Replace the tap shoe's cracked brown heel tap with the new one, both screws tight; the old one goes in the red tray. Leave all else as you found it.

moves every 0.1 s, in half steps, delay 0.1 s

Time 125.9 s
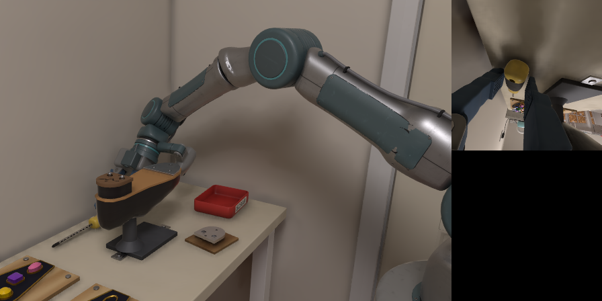C517 R447605465470577443586495449041e532510447

R501446497501502497500
R503440494502508492500
R504422482506522478500
R506406467512540464525
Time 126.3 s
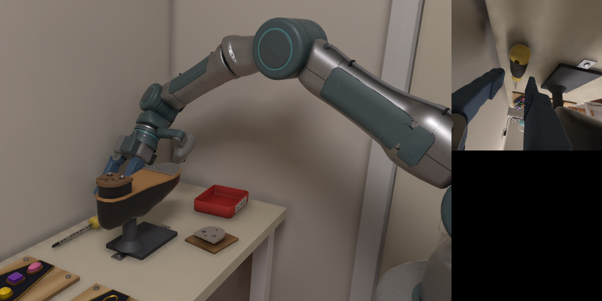C517 R447595465471578444584493446041e534505445

R506400443517556455500
R506402425521570455500
R505412412524578465500
R505422408524582476500
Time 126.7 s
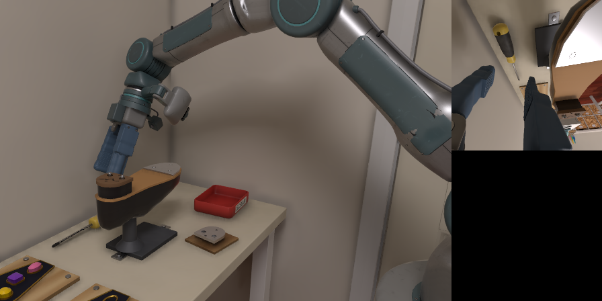C517 R448575454478591465552481417067e539485428

R503434408519582490500
R503444410517580503500
R504460415513578512500
R502476424506574523500
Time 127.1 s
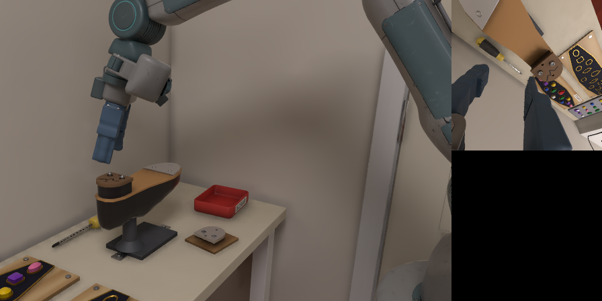C517 R449561435474596495494493400066e551468406

R500496446501558524500
R501510473496534517500
R502516493497516510500
R503510501
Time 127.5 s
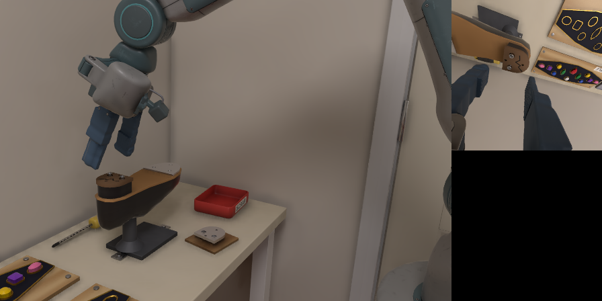C517 R448560423461591512455493411066e559462397

R504502499
R502498499498500501500
hold
hold
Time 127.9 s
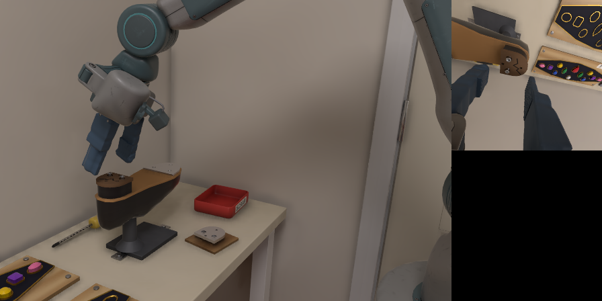C517 R448561422460591512453491412066e559462397

hold
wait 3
R505498502
hold
hold
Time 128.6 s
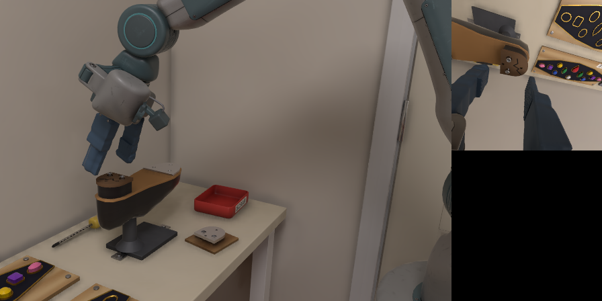C517 R449561423460591512453491412066e559462397

hold
R503508501
R503520501
R504522500
R504518500
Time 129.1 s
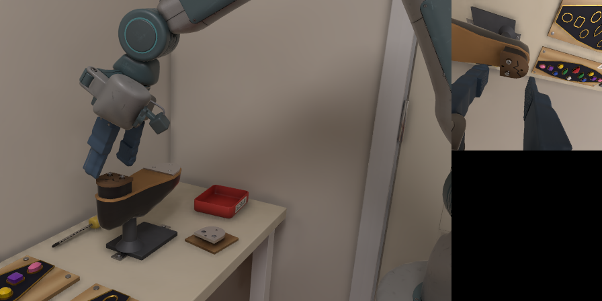C517 R449564423460591512453491412066e558463397

R504512500
R503508501
R505502502
R506498504
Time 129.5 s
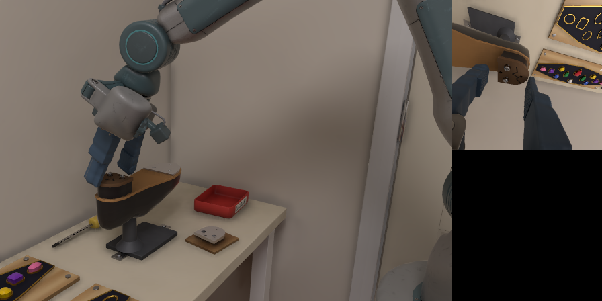C517 R449567423460591512453491412066e557463397

hold
R503498503
R503498503500500500480
hold
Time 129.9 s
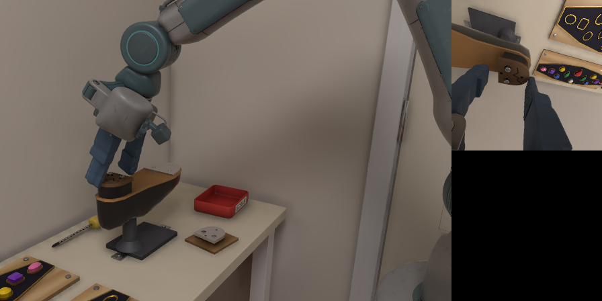C517 R449567423460591512453491412066e557463397

hold
hold
hold
hold
R503498501500500500494
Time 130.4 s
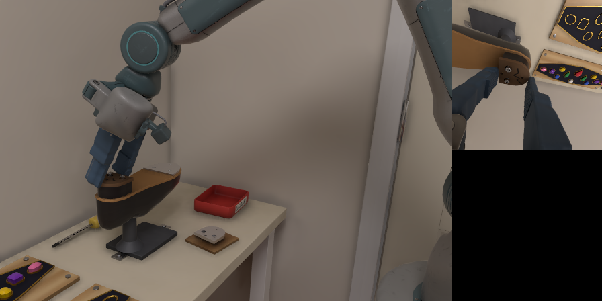C517 R449567423460591512453491412051e557463397

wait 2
R503496501
R503492501
R503488501
R504486500
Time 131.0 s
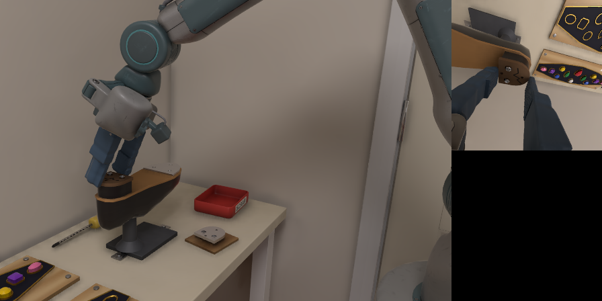C517 R449567423460591512453491412051e558463398

R504488500
hold
hold
hold
R509482514
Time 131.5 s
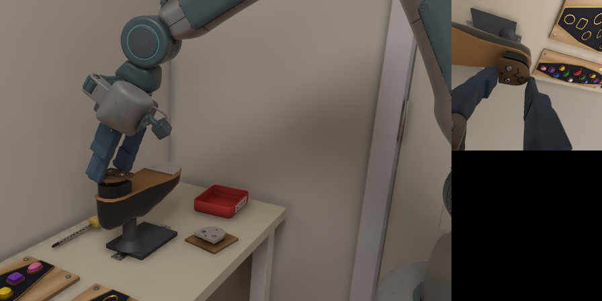C517 R449565424460591512453491412051e558463397

R517470530
R529474549
R538492563
R539514567
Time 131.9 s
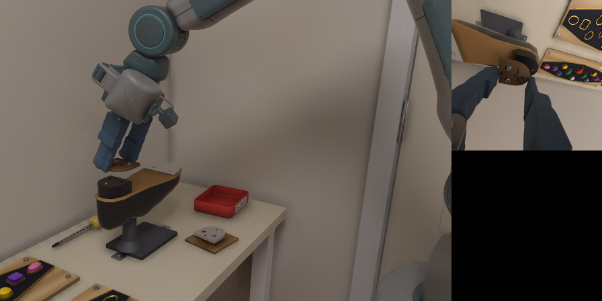C517 R452561429460591511453490412051e562461399

R534528560502500499500
R523538541
R514538522
R507526508
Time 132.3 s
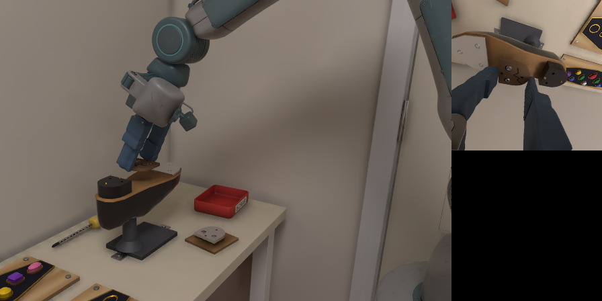C517 R459567442460591511453491412051e563462403

R503512501
R502506499
R502508499500500500510
hold
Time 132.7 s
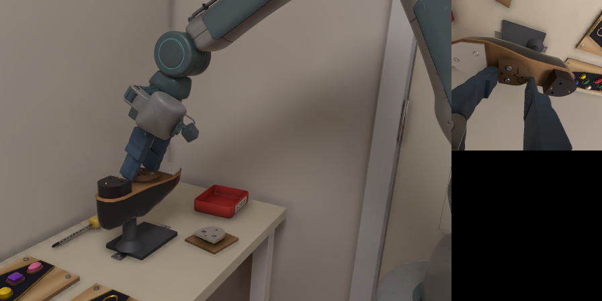C517 R459572443460591512453491412051e561463404

R502500499500500500506
hold
hold
R502498499
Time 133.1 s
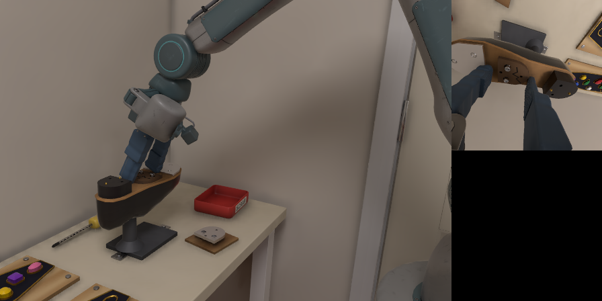C517 R459572442460591512453491412058e560463404

R501496497
hold
hold
hold
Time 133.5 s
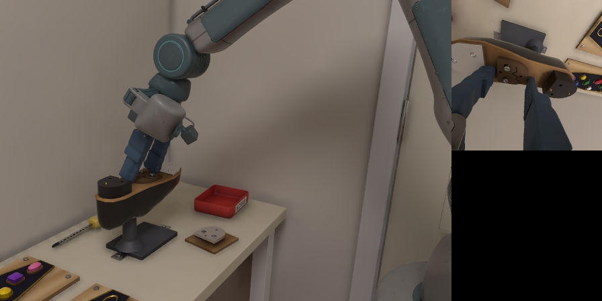C517 R459572442460591512453491412058e560463404

R504480499498502501500
R510466498494510500508
R541472495480532499500
R576490491466556496500
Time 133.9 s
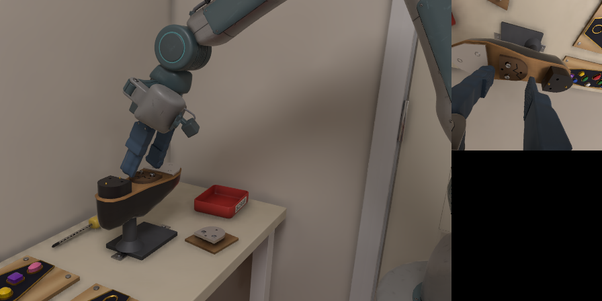C517 R461568442461591511448488415058e562462404

R604510491454574492500
R618524496449584491500
R611538509448590490500
R591548520447592488500
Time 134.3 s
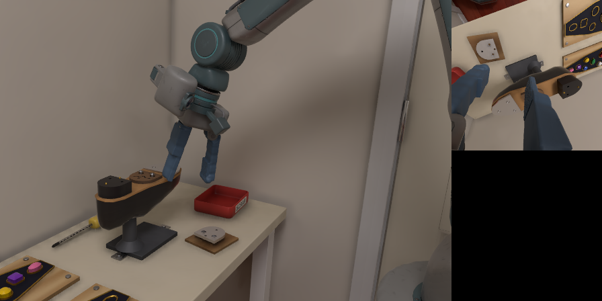C517 R485572441470595497408470473066e574458404

R559560535447592487500
R533568542449590487500
R512574540455580489500
R503572530464564491500
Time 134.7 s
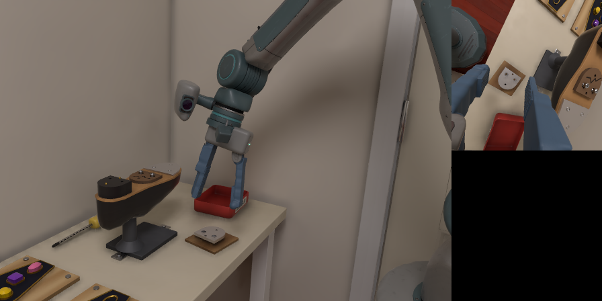C517 R494585448471594482410480538066e570461412

R499554516479538494500
R500534504493516497500
R503516499
R501506498
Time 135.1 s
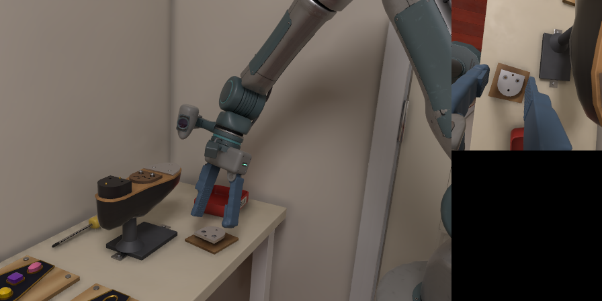C517 R493596452470592476422491562066e563467423

R501502498
R501500498500500500500
hold
hold
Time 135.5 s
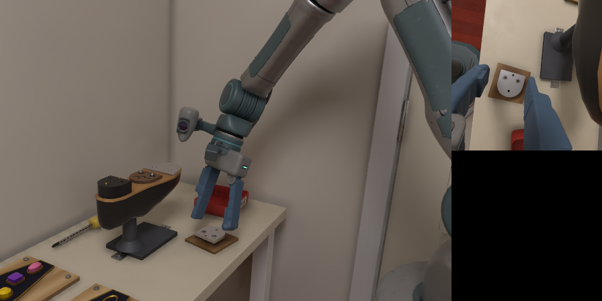C517 R493597452470592476422490562066e562468423

hold
hold
R499498497
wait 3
R501512498
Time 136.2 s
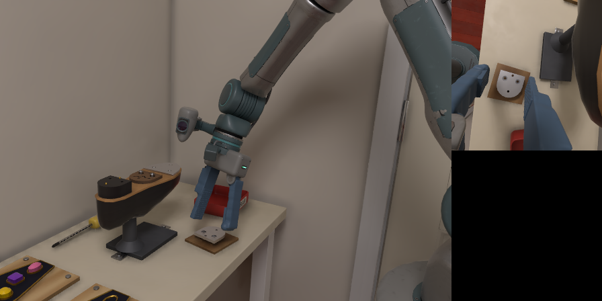C517 R493597451470592476422490562066e562468423

R501524498
R501526498
R500518500
R500512500
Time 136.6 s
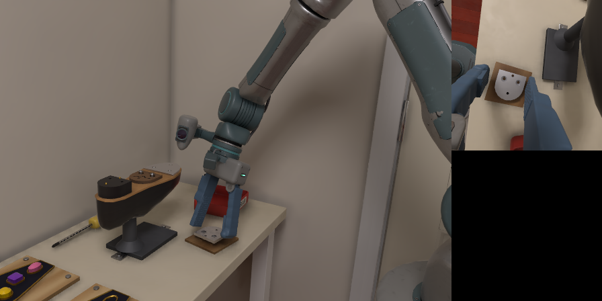C517 R493602451470592476422490562066e560470425

R501508498
R502502496
R504498496
hold
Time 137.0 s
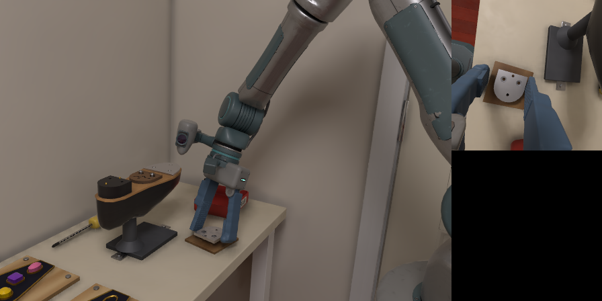C517 R493603451470592476422491562066e559470426

hold
R501498498500500500460
R501498498500500500460
R501498498500500500460
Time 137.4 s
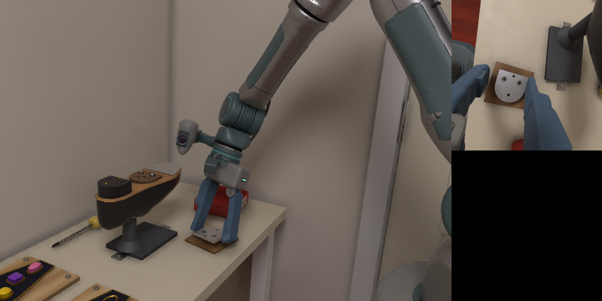C517 R493603451470592476422491562060e559470426

R501498498500500500460
R501498498502500501490
R501498498502500501490
R501498498500500500490
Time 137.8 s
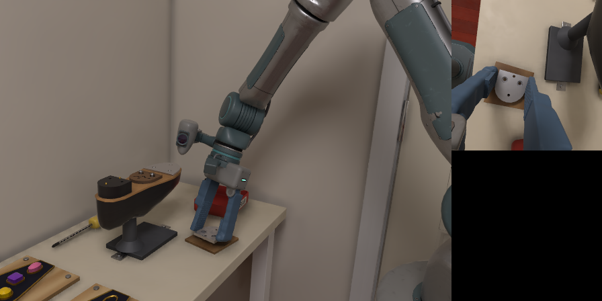C517 R493603451470592477422490562053e559470426

hold
hold
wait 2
R503476499502492501500
R503454495505478503500
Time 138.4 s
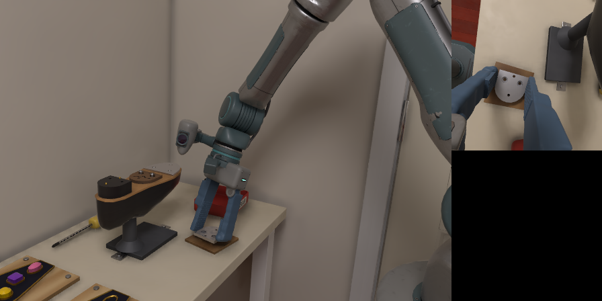C517 R493603451470592476421490561053e560470425

R506434483511448505500
R505428471516420508500
R505428460518400508500
R504434453519392507500
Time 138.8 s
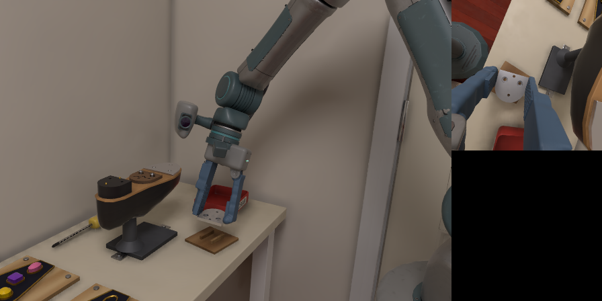C517 R494589447477594473404482520053e564465418

R500440449517390506500
R493446449516390504500
R484450453515390502500
R477454455513390502500
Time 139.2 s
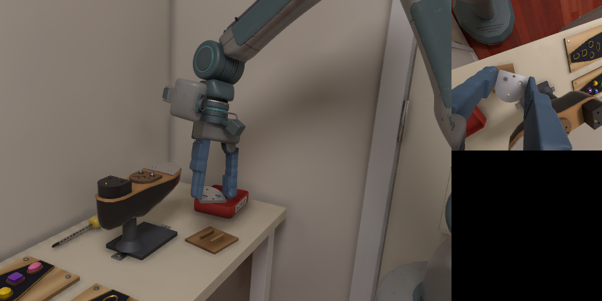C517 R494578438493596474416480450053e565463412

R467458461513392500500
R457460464514392497500
R446464467515392493500
R436466474512394490500
